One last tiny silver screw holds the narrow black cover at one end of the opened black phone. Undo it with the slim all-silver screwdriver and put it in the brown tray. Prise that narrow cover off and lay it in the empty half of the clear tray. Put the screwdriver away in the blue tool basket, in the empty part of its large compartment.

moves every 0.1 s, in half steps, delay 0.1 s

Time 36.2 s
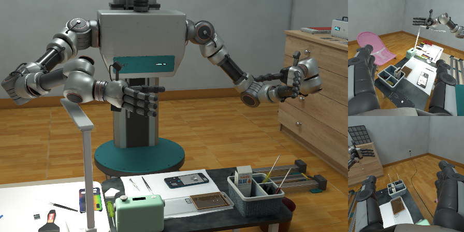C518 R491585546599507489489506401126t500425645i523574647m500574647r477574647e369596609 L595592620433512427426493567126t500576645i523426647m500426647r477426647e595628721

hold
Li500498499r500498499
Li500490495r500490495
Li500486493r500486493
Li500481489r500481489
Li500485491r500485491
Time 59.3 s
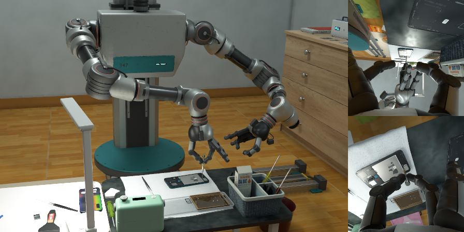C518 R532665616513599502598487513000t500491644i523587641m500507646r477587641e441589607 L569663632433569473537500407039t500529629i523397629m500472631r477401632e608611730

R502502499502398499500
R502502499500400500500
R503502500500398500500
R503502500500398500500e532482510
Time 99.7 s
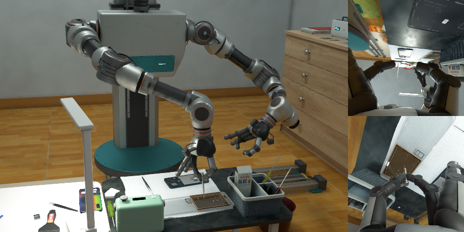C518 R529663574505600495420507560000t500490644i523587641m500507646r477587641e451578608 L569663632433569473537500407039t500529629i523397629m500472631r477401632e608611730

hold
R502504499m500462472
R502510499
R500510500
R500508500
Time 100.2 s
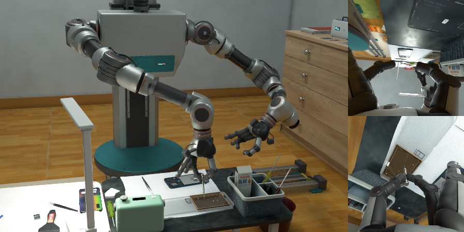C518 R529664574505600495420507560000t500490644i523587641m500507646r477587641e452579609 L569663632433569473537500407039t500529629i523397629m500472631r477401632e608611730

R500506500
R501504502
R500502500
hold
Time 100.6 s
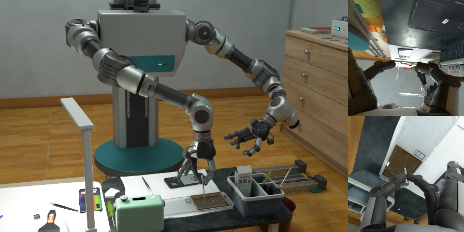C518 R529665574505600495420507560000t500490644i523587641m500507646r477587641e452579609 L569663632433569473537500407039t500529629i523397629m500472631r477401632e608611730

hold
hold
hold
hold
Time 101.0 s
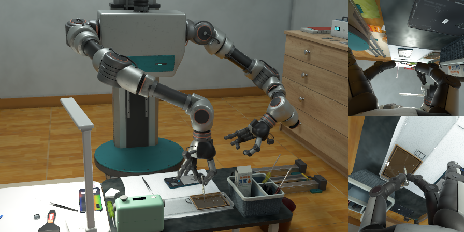C518 R529665574505600495420507560000t500490644i523587641m500507646r477587641e452579609 L569663632433569473537500407039t500529629i523397629m500472631r477401632e608611730

hold
hold
hold
hold
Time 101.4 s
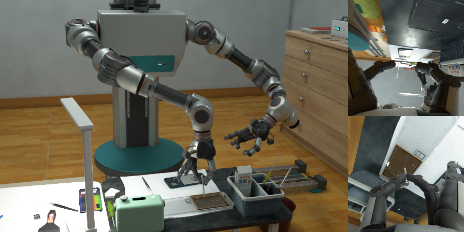C518 R529665574505600495420507560000t500490644i523587641m500507646r477587641e452579609 L569663632433569473537500407039t500529629i523397629m500472631r477401632e608611730

R498496501
R497492503
R497484503
R495480504
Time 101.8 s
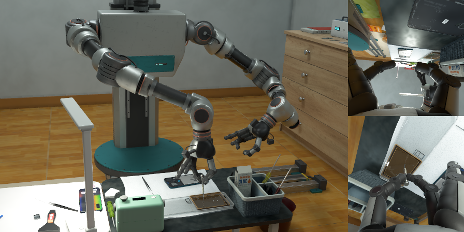C518 R529664574505600495420507560000t500490644i523587641m500507646r477587641e451579609 L569663632433569473537500407039t500529629i523397629m500472631r477401632e608611730

R495486504
hold
R500500500t500525485m500462473
hold
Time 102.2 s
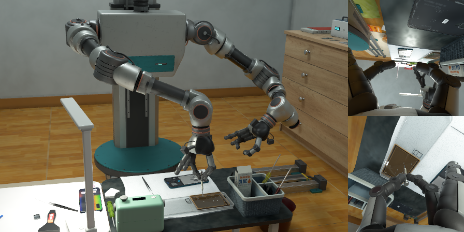C518 R528662575505600494420507560000t500490644i523587641m500507646r477587641e449577607 L569663632433569473537500407039t500529629i523397629m500472631r477401632e608611730

R500500503
R498500517504506499500e496490495
R497498534507514499500
R495494556510524497500
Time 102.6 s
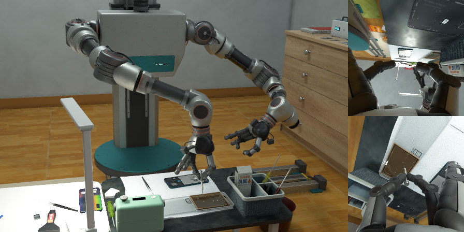C518 R528662576505600496421507561000t500490644i523587641m500507646r477587641e449576607 L569663632433569473537500407039t500529629i523397629m500472631r477401632e608611730

R493494573515530496500
R491494580516532494500
R491494580516534494500e466496484
R491494580516534494500e470496486
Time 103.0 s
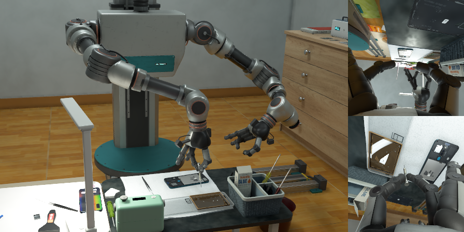C518 R527660591508600503436503577000t500490644i523587641m500507646r477587641e442575603 L569663632433569473537500407039t500529629i523397629m500472631r477401632e608611730

R491496580519532495500e470500489
R494500570516528494500
R499504558512522495500
R505514540507512499500
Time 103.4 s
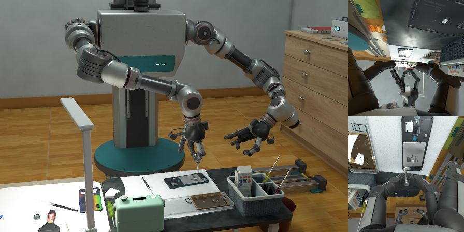C518 R525659608514598512456496590000t500490644i523587641m500507646r477587641e436574601 L569663632433569473537500407039t500529629i523397629m500472631r477401632e608611730

R510520525
R510520515
R506514511
R502506506
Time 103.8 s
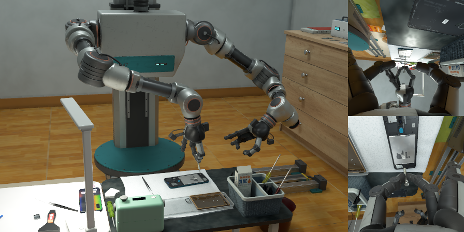C518 R527663615515598514461493592000t500490644i523587641m500507646r477587641e437578602 L569663632433569473537500407039t500529629i523397629m500472631r477401632e608611730

R501502502
hold
hold
R502502499501500502500
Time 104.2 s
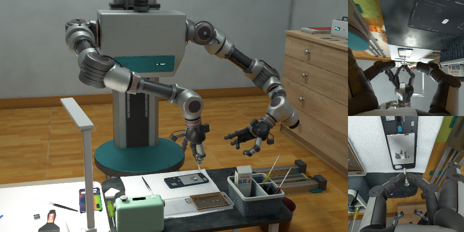C518 R527664616515598514461493592000t500490644i523587641m500507646r477587641e437578602 L569663632433569473537500407039t500529629i523397629m500472631r477401632e608611730

R502504499500500503500
R500506500500498503500
R500506500
R500506500500500500500
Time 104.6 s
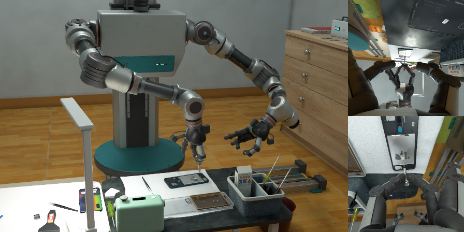C518 R527665616513598514460492592000t500490644i523587641m500507646r477587641e439579603 L569663632433569473537500407039t500529629i523397629m500472631r477401632e608611730

R500506500
hold
hold
R495502497504500492500
